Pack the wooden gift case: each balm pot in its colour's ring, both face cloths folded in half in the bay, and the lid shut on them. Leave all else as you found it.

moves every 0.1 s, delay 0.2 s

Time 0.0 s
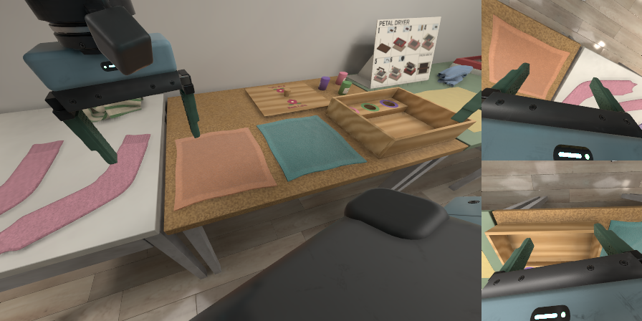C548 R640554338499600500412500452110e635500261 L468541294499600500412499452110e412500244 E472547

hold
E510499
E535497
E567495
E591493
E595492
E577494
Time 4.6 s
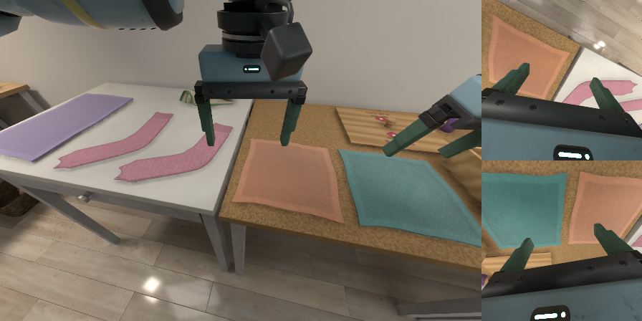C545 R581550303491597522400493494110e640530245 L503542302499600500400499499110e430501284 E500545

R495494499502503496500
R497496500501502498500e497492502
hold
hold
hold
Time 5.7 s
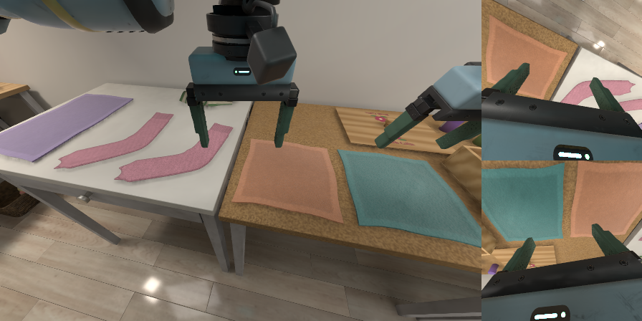C545 R578547306500596527400500500103e637525251 L501543301499600501400499499110e427502284 E500545

R501517555505502500500 L447507491e449507483
R501517554505502499493 L448507490e451510481
R501517555504502499500 L447508491e453514479
R500516556505502499494e480502524 L447508492e454516476
R500517555505502500500e478503524 L447508492e456517473
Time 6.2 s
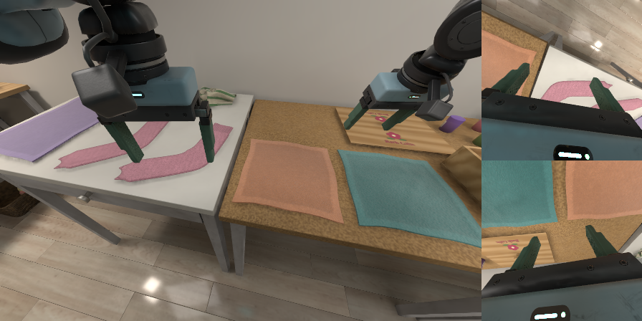C545 R578557337502594534400500505083e629527264 L470547296500600501400500499110e400506277 E500545

R501516554505502500493e475505525 L448507491e458518470
R501516554505502499500e472507526 L448508491e461518467
R500516554505502499500e469506526 L447508492
R500511539504502499500e476506519 L447508492
R501505517e490503507 L448508491
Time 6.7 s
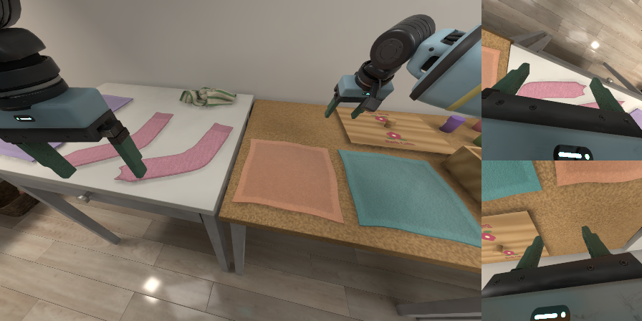C545 R578566366504591540400500508070e616530277 L441552291500600500400500499110e376516261 E500545

L464505493
L485501497
L498500500
hold
hold
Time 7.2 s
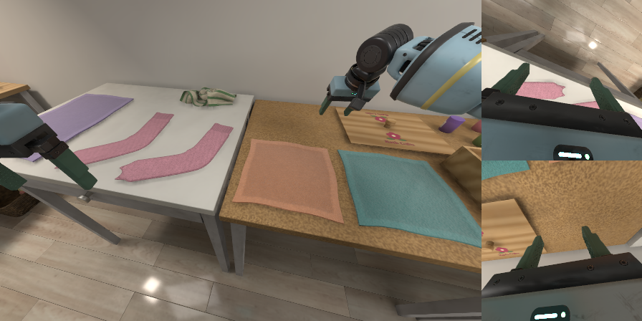C545 R578568374505590543400501510070e610531282 L423555288500600500400500499110e364525245 E500545

B500499500
B501497500
B502494499
B502490499
B503487498
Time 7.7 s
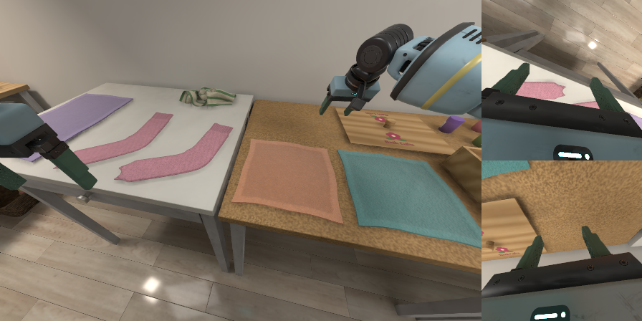C545 R579568373505590543400501510070e610531282 L423555288500600500400500499110e364525246 E500545

B504484498
B504481498
B505479497
B506477497
R500500500 B506474497
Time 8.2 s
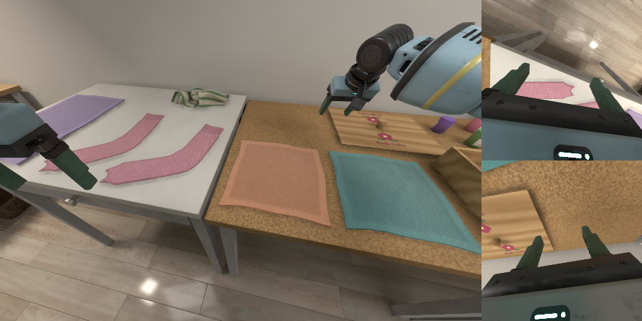C545 R579568373505590543400501510070e609531282 L423555288500600500400500499110e363525245 E500545

B506471497
B507469496
B508468496
B508466495
B509464495
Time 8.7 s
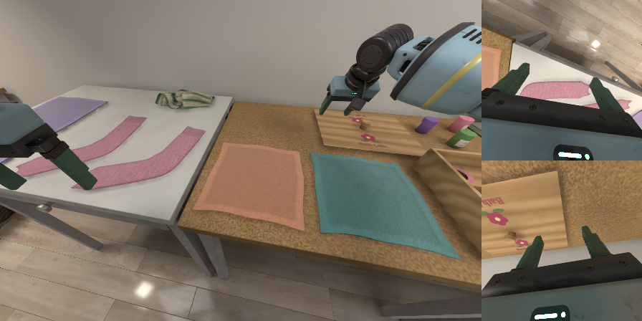C545 R578568373505590543400501510070e608531282 L423555288500600500400500499110e362525245 E500545

B509463495
B509462496
B509461496
B509461495
B509461495
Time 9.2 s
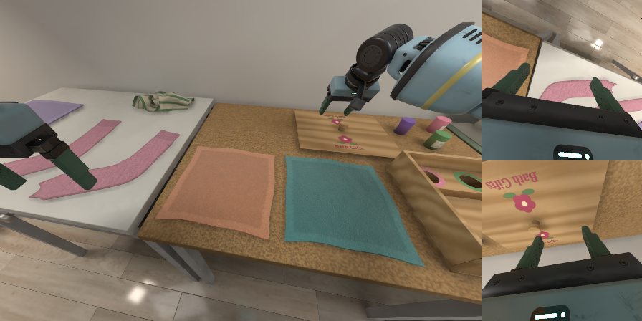C545 R578568373505590543400501510070e610531282 L423555288500600500400500499110e364525245 E500545

B509460495
B509460495
B509461495
B509461495
B509462495
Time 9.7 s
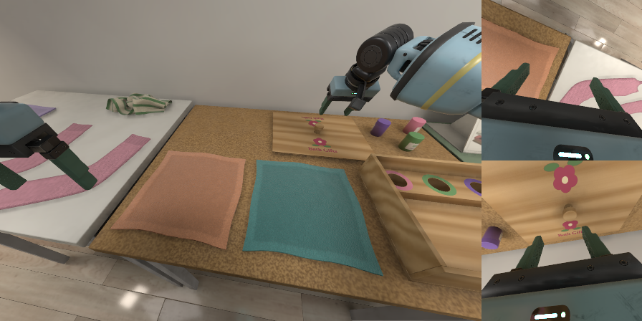C545 R578568373505590543400501510070e608531282 L423555288500600500400500499110e362525245 E500545

B509463495
B509465496
B508467496
B507469496
B507470496
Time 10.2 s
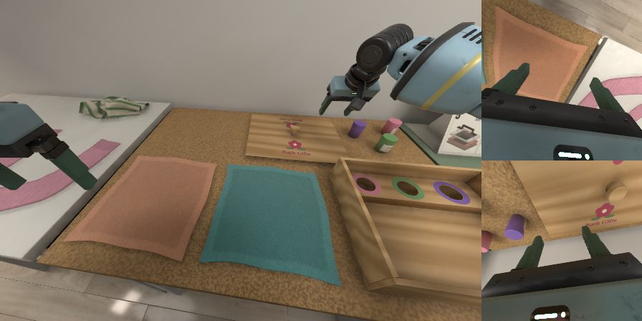C545 R578568373505590543400501510070e608531282 L423555288499600500400499499110e362525245 E500545

B507472497
B506474497
B505477497
B505480497
B504483498
